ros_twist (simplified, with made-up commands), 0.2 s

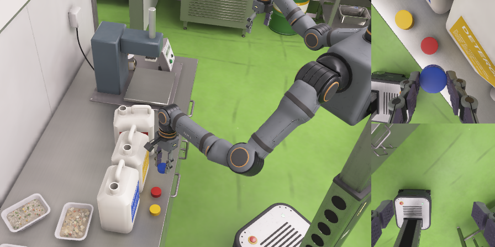R 641 -216 344, 0 0 -100, 0 -100 0, 106. L 399 498 120, -8 16 -98, 99 12 -6, 39. Camera -345 1098 1269, 53 -49 -70, -63 -77 6

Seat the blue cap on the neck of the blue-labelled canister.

right_twist: {linear: {x: 0.000, y: 0.000, z: 0.000}, angular: {x: 0.00, y: 0.00, z: 0.00}}
right_gripper: {position: 0.106}
left_twist: {linear: {x: -0.106, y: 0.117, z: 0.166}, angular: {x: 0.08, y: 0.33, z: 0.79}}
left_gripper: {position: 0.029}
